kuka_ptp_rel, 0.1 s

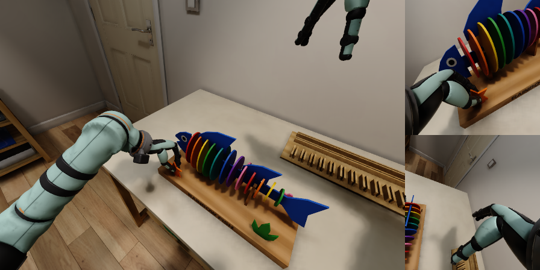R joints 145 85 -76 98 138 -119 86, 524 -259 1152, 0 0 -100, 100 0 0, 81, tips 13 -11 103, 18 88 105, 3 89 106. L joints 70 31 -27 100 94 -96 51, 562 -6 822, -25 -28 -93, -73 69 -2, 1, tips 13 -31 104, 17 -45 105, 3 -46 105. Torso joints 97. Base. Head -10 21. Camera 268 -17 1197, 74 -16 -65, -16 -98 6

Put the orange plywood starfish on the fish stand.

L: PTP_REL {A1 0.08, A2 0.01, A3 -0.27, A4 -0.14, A5 -0.11, A6 -0.14, A7 0.39}
L: GRIP(0.0)
